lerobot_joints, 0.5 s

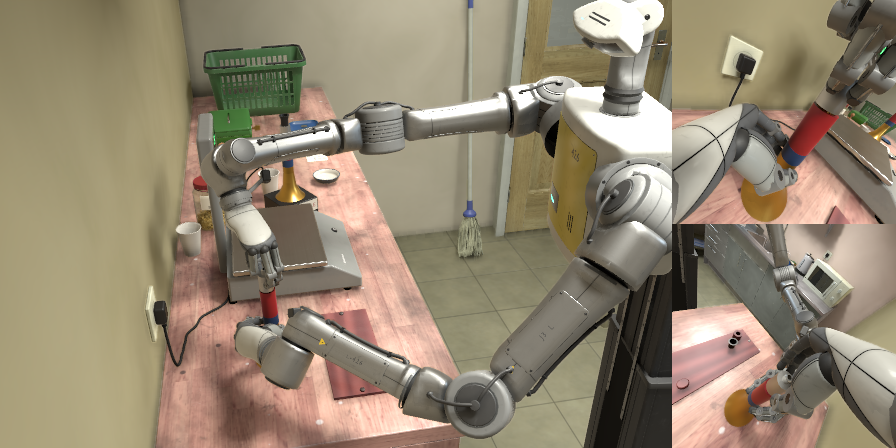R joints 86 13 -58 36 111 -92 -82, 720 29 221, -1 -3 -100, -53 85 -2, 36, tips 14 24 134, 26 77 135, 7 76 135, -11 43 71. L joints 37 25 -29 78 84 -43 24, 724 28 89, -20 -87 -45, -97 23 0, 23, tips 14 -25 134, 25 -63 135, 7 -66 135, -10 -64 131. Torso joints 872. Base. Camera 526 1115 941, 4 -87 -49, -100 -2 -4
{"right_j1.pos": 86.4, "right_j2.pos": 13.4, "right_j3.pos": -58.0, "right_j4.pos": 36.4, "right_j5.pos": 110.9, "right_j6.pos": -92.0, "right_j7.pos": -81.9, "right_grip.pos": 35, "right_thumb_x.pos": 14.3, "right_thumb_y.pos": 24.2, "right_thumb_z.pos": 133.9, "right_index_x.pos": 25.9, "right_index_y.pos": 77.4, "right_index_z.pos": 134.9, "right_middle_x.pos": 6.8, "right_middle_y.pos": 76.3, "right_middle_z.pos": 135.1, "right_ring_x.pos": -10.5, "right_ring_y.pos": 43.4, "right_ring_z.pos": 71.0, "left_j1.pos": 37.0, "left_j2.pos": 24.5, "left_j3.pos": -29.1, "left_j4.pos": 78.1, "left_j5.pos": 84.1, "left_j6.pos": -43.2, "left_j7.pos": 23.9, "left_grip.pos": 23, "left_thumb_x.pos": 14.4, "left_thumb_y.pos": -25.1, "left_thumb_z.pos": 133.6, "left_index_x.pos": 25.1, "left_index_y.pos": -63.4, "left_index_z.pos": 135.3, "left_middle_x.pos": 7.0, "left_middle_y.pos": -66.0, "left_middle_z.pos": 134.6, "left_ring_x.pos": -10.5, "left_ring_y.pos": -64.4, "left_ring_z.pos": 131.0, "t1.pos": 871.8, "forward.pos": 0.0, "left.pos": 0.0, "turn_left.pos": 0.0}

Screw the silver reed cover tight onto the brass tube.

{"right_j1.pos": 86.1, "right_j2.pos": 13.9, "right_j3.pos": -58.1, "right_j4.pos": 37.6, "right_j5.pos": 110.8, "right_j6.pos": -91.1, "right_j7.pos": -80.6, "right_grip.pos": 21, "right_thumb_x.pos": 14.8, "right_thumb_y.pos": 30.3, "right_thumb_z.pos": 133.8, "right_index_x.pos": 25.9, "right_index_y.pos": 70.5, "right_index_z.pos": 135.0, "right_middle_x.pos": 6.9, "right_middle_y.pos": 66.9, "right_middle_z.pos": 135.2, "right_ring_x.pos": -10.5, "right_ring_y.pos": 43.5, "right_ring_z.pos": 70.7, "left_j1.pos": 37.0, "left_j2.pos": 24.5, "left_j3.pos": -29.0, "left_j4.pos": 77.9, "left_j5.pos": 84.4, "left_j6.pos": -43.2, "left_j7.pos": 23.7, "left_grip.pos": 8, "left_thumb_x.pos": 4.4, "left_thumb_y.pos": -55.2, "left_thumb_z.pos": 123.6, "left_index_x.pos": 22.8, "left_index_y.pos": -48.9, "left_index_z.pos": 129.7, "left_middle_x.pos": 6.0, "left_middle_y.pos": -57.0, "left_middle_z.pos": 131.7, "left_ring_x.pos": -11.0, "left_ring_y.pos": -61.6, "left_ring_z.pos": 130.6, "t1.pos": 871.7, "forward.pos": 0.0, "left.pos": 0.1, "turn_left.pos": 0.0}
